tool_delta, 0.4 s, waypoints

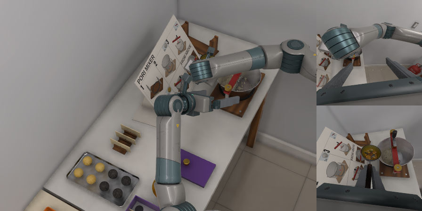R 110 1257 1123, 8 77 63, 81 32 -49, 17. L 151 1115 889, 67 52 53, 74 -39 -55, 128. Base. Camera 1448, -4 79 61, 100 5 0

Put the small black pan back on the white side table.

R496500503499501502483 L501501501500500500500 B500500500
